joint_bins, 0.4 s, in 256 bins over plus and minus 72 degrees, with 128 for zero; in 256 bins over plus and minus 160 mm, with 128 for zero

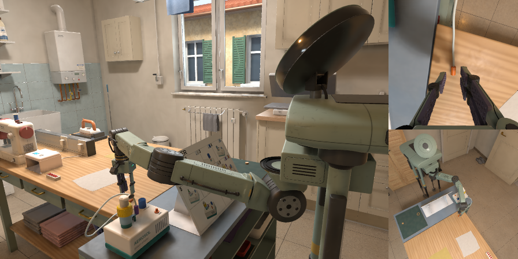R joints -26 108 99 62 66 88 -129, 868 -76 869, 1 -8 -100, 100 8 0, 31. Torso joints 574. Base. Camera 175 740 1382, 40 -89 -24, -92 -40 -3

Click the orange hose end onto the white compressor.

127 124 130 131 130 124 131 65 128 128 128 128
